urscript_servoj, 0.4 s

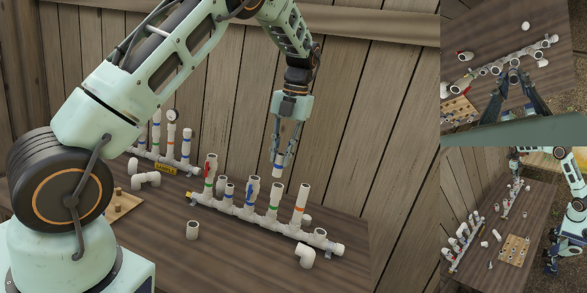R joints 26 37 15 76 -11 69 -4, 578 -172 256, -2 -1 -100, -12 -99 1, 25. Torso joints 394. Base. Camera -177 -302 564, 85 36 -37, 43 -89 12
servoj([0.4602, 0.6532, 0.2623, 1.3186, -0.1833, 1.2122, -0.0637])
rq_move(208)
set_torso([0.394])
set_base([0.000, 0.000, 0.0000])

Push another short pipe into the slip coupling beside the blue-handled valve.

servoj([0.4629, 0.6902, 0.2512, 1.2897, -0.1933, 1.1962, -0.0708])
rq_move(230)
set_base([0.000, 0.000, 0.0001])
